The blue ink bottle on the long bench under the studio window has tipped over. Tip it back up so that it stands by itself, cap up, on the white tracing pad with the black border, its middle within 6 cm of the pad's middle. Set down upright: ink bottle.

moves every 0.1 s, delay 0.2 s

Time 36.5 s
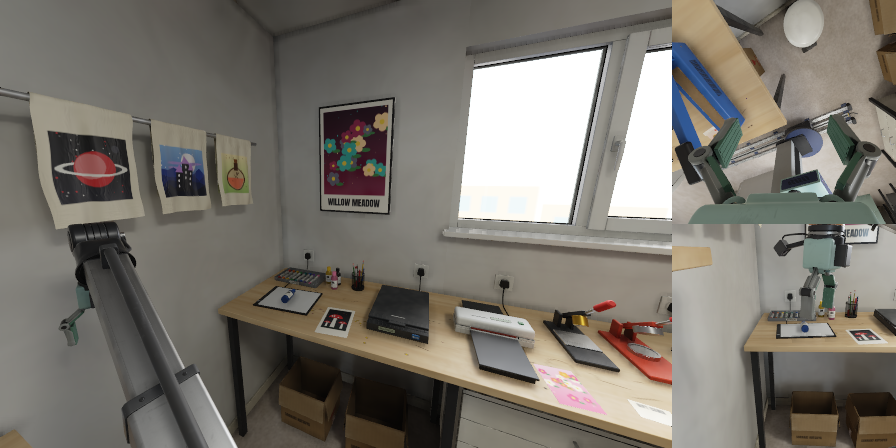C511 R371589368493600501574505567096e393544354

hold
B503500500
B509500500
B519500500
B529500500
B538500500
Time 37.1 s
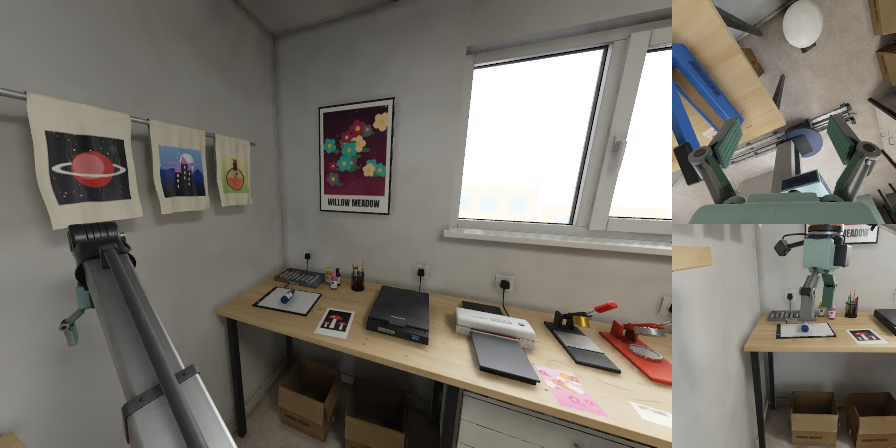C511 R371589368493600501574504567096e392544354

B546500500
B553499500
B559499500
B564500500
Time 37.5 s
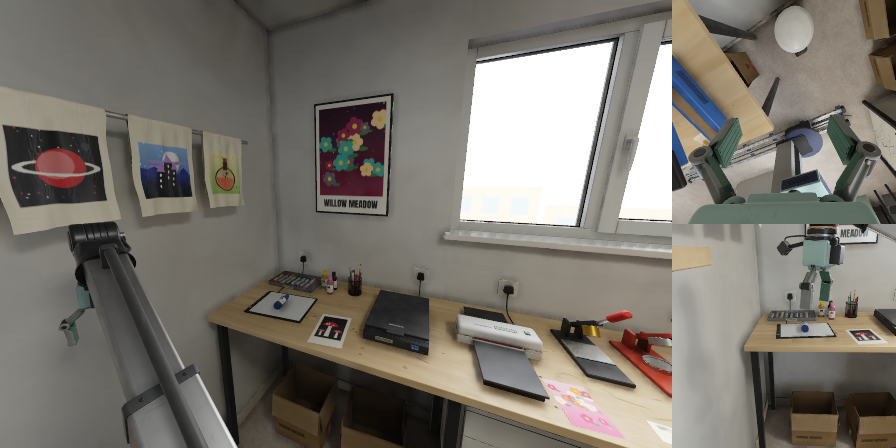C511 R371589368493600501574504567096e392544352

B567500499
B569500499
B570500500
B570499500
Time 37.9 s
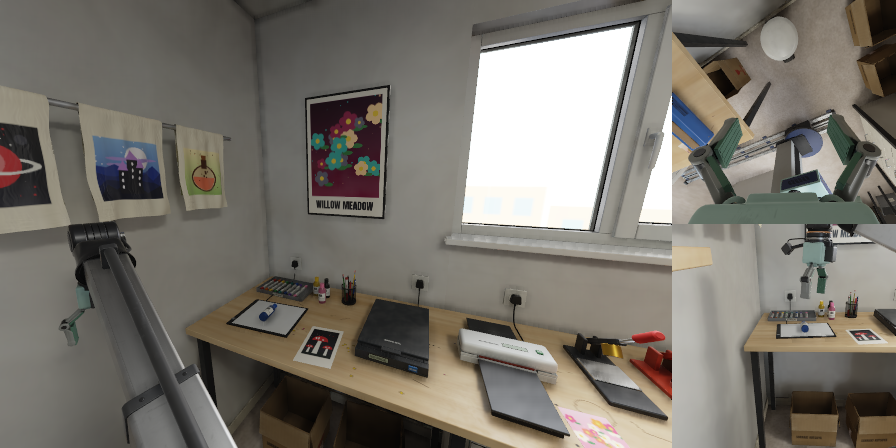C511 R371589368493600501574505567096e391544351

B569499500
B565500500
B561500500
B555500500
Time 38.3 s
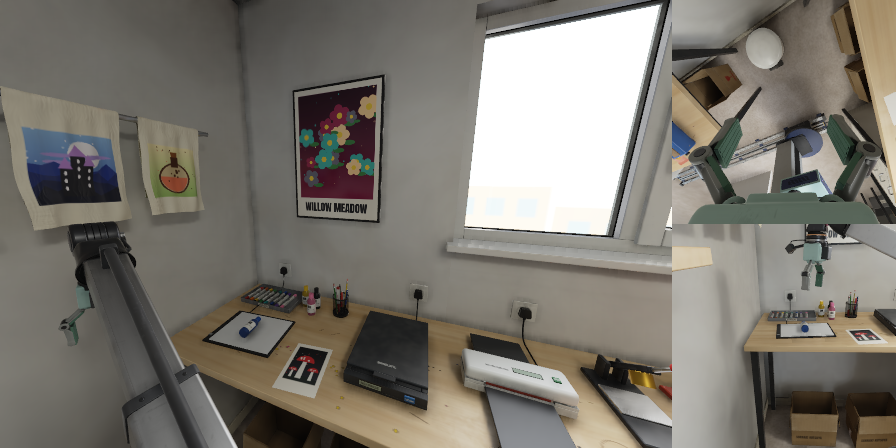C511 R371589368493600501574505567096e391544351

B549500500
B541500500
B532500500
B518500500
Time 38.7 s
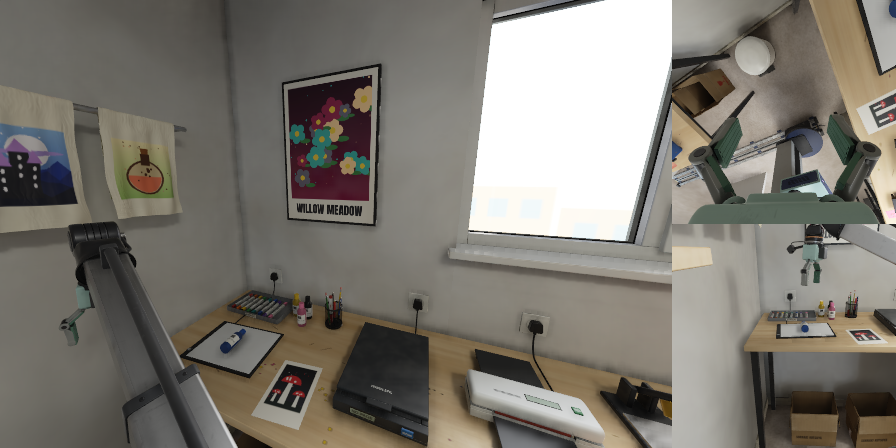C511 R371589368493600500574505567096e393544354

hold
hold
hold
hold
